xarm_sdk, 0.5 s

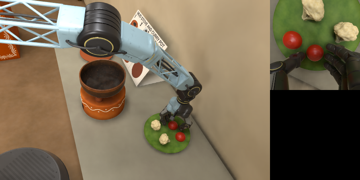R 655 -618 28, 0 0 -100, 2 100 0, 54, tips 0 -40 176, 30 38 178, 0 37 178, -30 38 178. Base. Camera -23 -756 923, 60 34 -73, 58 -81 9
arm.set_servo_cartesian([655.2, -617.9, 27.7, 179.9, 0.0, 178.9])
arm.set_gripper_position(301)
arm.move_thumb(0.0, -39.7, 175.9)
arm.move_index(30.3, 38.0, 178.3)
arm.move_middle(0.0, 37.4, 178.3)
arm.move_ring(-30.3, 37.7, 178.3)
base.move(0.0, 0.0, 0.0)

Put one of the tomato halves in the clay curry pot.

arm.set_servo_cartesian([654.6, -618.2, 25.6, 180.1, -0.1, 178.9])
arm.set_gripper_position(156)
arm.move_thumb(0.0, -24.4, 174.1)
arm.move_index(30.3, 26.3, 177.2)
arm.move_middle(0.0, 25.9, 177.5)
arm.move_ring(-30.3, 26.2, 177.3)
base.move(0.1, 0.0, 0.0)
